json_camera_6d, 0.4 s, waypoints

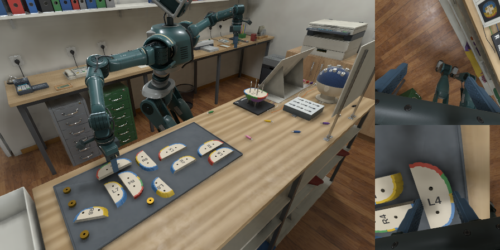R -306 161 864, 1 83 55, -63 -43 65, 57. L 329 -562 1471, 2 83 56, -12 55 -82, 110. Base. Camera 642, -2 -83 -56
{"right": {"position": [-0.306, 0.161, 0.864], "rotation": [-0.778, 0.354, -0.519, -0.628, -0.426, 0.651], "gripper": 0.057}, "left": {"position": [0.329, -0.562, 1.471], "rotation": [0.992, 0.051, -0.111, -0.121, 0.555, -0.823], "gripper": 0.110}, "base": [0.000, 0.000, 0.000]}

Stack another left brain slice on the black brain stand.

{"right": {"position": [-0.240, 0.111, 0.877], "rotation": [-0.689, 0.410, -0.598, -0.725, -0.378, 0.576], "gripper": 0.047}, "left": {"position": [0.329, -0.562, 1.472], "rotation": [0.991, 0.056, -0.118, -0.129, 0.555, -0.822], "gripper": 0.110}, "base": [0.000, 0.000, 0.000]}
